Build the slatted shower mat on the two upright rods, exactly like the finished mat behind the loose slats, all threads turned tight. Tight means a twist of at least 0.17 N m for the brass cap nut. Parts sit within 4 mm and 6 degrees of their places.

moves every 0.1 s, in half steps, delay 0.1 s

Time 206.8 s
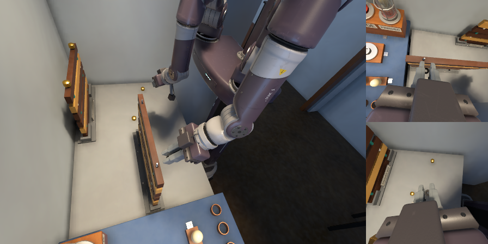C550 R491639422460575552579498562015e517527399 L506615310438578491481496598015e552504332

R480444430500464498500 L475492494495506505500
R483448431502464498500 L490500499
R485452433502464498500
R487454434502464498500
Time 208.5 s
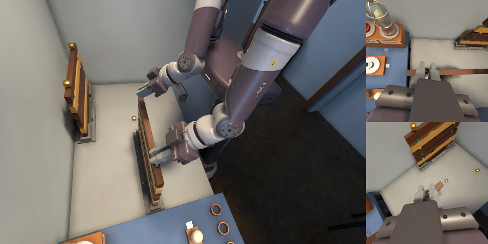C550 R481613372436575514521500598015e528513403 L499612307435575491486499599015e549504333

R499526506 L509528495
R501524504 L507524497
R502516502 L504514501
R501510504 L502510502
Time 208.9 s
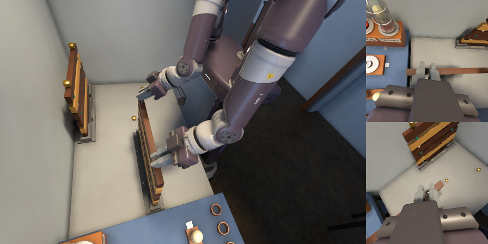C550 R481617372436575514521500598015e528516401 L500617306435575491486499599015e549508330

R501510504 L501510504498500500500
R501514504 L501514504
R502520502 L502518502
R502514500 L502514500
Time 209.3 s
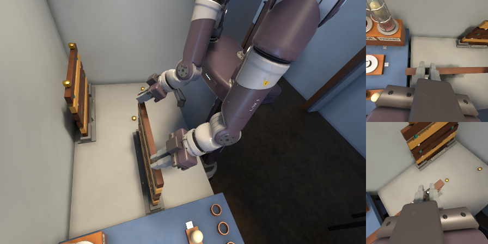C550 R481620373436575514521500598015e527518400 L500620307435575491486500599015e547511328

R502508500498500500516 L502508502500500500516
hold
L501498504
hold
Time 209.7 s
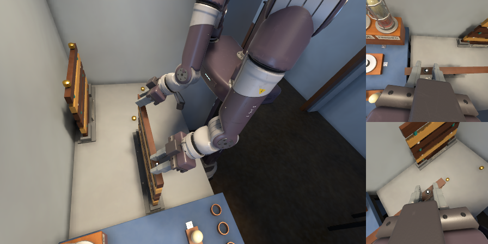C550 R481623372436575514521500598031e527520399 L500622306435575491486500599031e547513327

hold
hold
R514494500 L516492504
R531488498500498500510 L533486507500500500510
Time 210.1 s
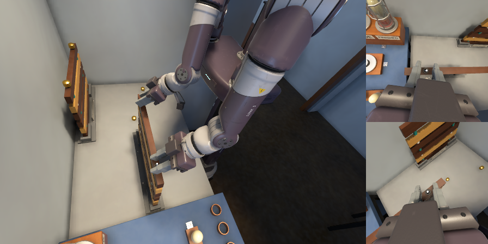C550 R481623372436575514521500598031e527520399 L500622306435575491486500599031e547513327

R547480497502496500500 L555476512502494498500
R553478499502496500500 L568470518502490498500
R539486526506494499500 L554470532505490497500
R518496555512492498500 L529472549507490491500
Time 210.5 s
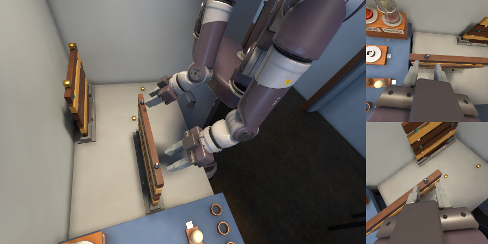C550 R491619372435575513518499598041e533517399 L512617309436576489481499598041e555507329

R495508580521486495500 L500478573508494485500
R480518596523482493500 L475486593509498481500
R474524599522478489500 L463496602509494477500
R473526593522476487500 L465500602512488473500
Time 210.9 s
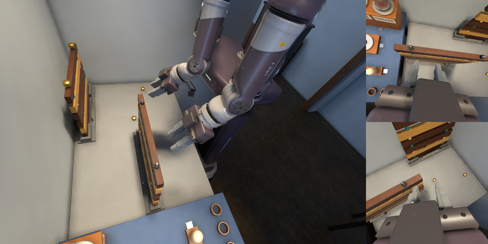C550 R488622393437576516502481598041e530513404 L510613329448585491474495597041e551498347

R473530589519478480500 L469504605514484472500
R475536591516480476500 L471506605514482474500
R475542593514482472500 L471508605512480475500
R475548593512486469500e410514534 L471512607511478477500
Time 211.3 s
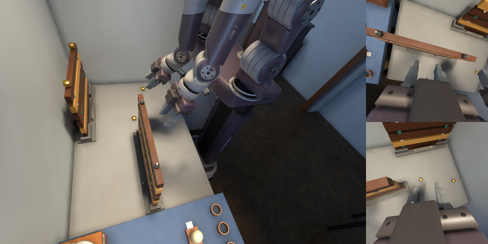C550 R482631413449584517482470594041e516514410 L503615351467594493459493591041e544496363

R477552594509488467500 L472518609513476478500
R481556590505490464500 L472524609513474480500
R482560586503488466500 L472532609511470479500
R480564584499486467500 L471536607509470481500
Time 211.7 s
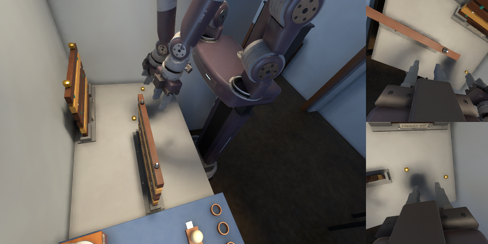C550 R478642430469593518468472591041e499518419 L497618370482598496443493582041e540499372

R483566580496482469500 L468542600508470483500
R485566577496478473500 L467548592506468485500
R486564573493474479500 L464556580504466484500
R486564569491472480500 L462564567504464488500
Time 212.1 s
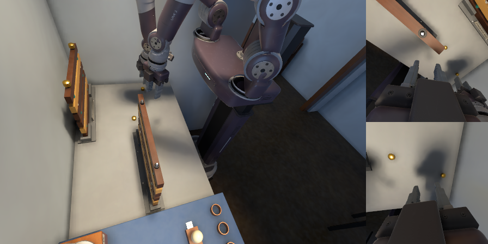C550 R473657447489599512449484585041e480529438 L489628391496600497424499565041e526509384

R487562565492470485500 L464572554503464490500
R489560563491468489500 L462578541501464492500
R489562565493472493500 L461584531499464494500
R488566569495478495500 L460588525498466498500
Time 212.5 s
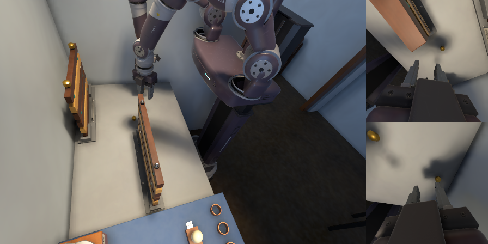C550 R470672462499600503430498571041e470543459 L480645402506600497409506542041e513526393

R489566563496488499500 L461594519498470500500
R493558550498498502500 L460598514500476502500
R496542530 L462600513501484506500
R498524514502504502500 L464600511503490508500
